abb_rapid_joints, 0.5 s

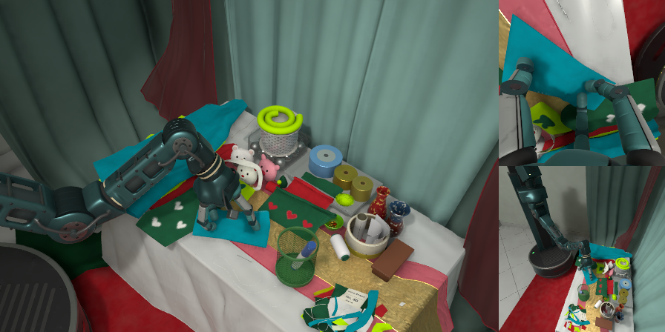R joints -21 40 84 -18 -91 -155, 587 161 19, -4 1 -100, -99 16 4, 61, tips 0 -88 152, 12 7 152, -12 7 153. Torso joints 155. Camera 627 -567 891, 3 72 -69, 100 -3 1
MoveAbsJ [-20.9,39.9,84.2,-17.9,-90.7,-155.4], vmax, fine, tool0;
g_MoveTo 61.3;
Set_thumb [0.0,-88.4,151.8];
Set_index [12.3,7.1,152.3];
Set_middle [-12.4,7.2,152.5];
Set_torso [155.5];

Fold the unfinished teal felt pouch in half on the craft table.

MoveAbsJ [-20.8,39.5,83.2,-17.8,-89.4,-155.0], vmax, fine, tool0;
Set_index [12.5,6.7,153.1];
Set_middle [-12.2,7.2,152.6];
